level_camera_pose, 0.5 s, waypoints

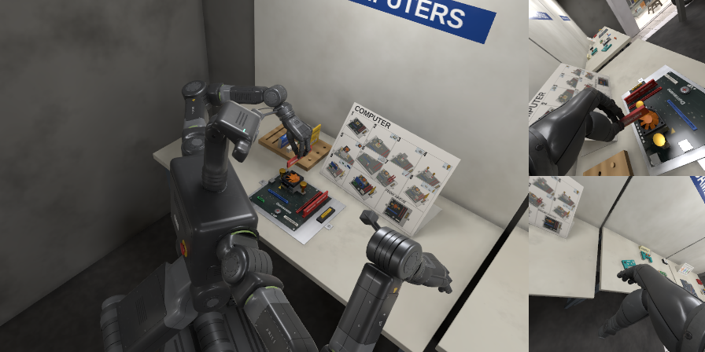R 316 776 473, 0 100 0, 93 0 37, 96, tips 15 -12 123, 21 106 124, 4 106 125, -13 107 122, -28 104 102. L 130 966 1126, 11 99 -10, -72 15 67, 0, tips 15 -39 124, 24 -54 125, 6 -54 125, -10 -43 56, -22 -42 51. Base. Camera 1110, 0 69 72, 100 -1 0
R579694368500600500593500537096t500500500i500500500m500500500r500500500l500500500 L533742531511599490428515567000t500500500i500500500m500500500r500500500l500500500 B500500500

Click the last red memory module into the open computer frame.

L540749505511599490428515568000t508454469i494524486m499523484r500501500l501500500
